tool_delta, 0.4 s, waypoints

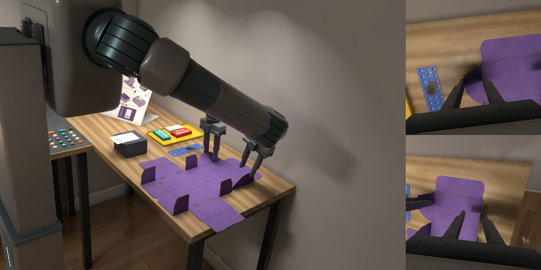R 257 700 1221, -15 97 19, 63 24 -74, 50. L 110 737 1393, 4 100 -5, 65 -6 -76, 52. Base. Camera 766, 4 42 91, 100 -10 0

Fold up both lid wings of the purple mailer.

R500471539519500500480 L500506491497500500499 B500500500
